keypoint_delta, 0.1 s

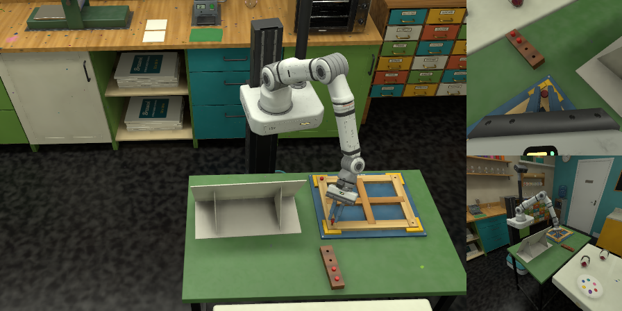R 377 1397 1081, -31 77 -56, -88 0 48, 14. Base. Camera 1470, -1 70 72, 100 1 0

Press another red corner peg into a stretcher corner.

R500500500488501507513501493 B500500500
